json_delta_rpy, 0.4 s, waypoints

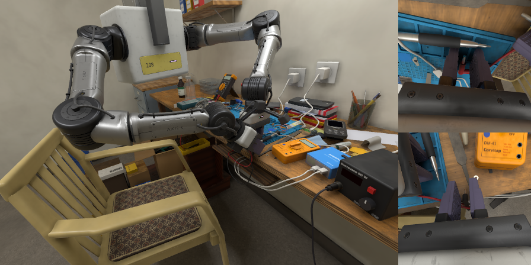R 564 -26 31, 29 64 -71, 94 -32 10, 17. L 516 44 18, 0 0 -100, -23 -97 0, 21. Base. Camera 813 -480 331, -67 60 -43, 70 71 -10

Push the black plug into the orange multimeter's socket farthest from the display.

{"right": {"position": {"x": -0.2, "y": -0.4, "z": -0.1}, "grip": 0.01}, "left": {"position": {"x": 0.1, "y": 0.0, "z": -0.9}, "grip": 0.02}, "base": {"forward": 0.0, "left": -0.1, "turn_left": 0.0}}
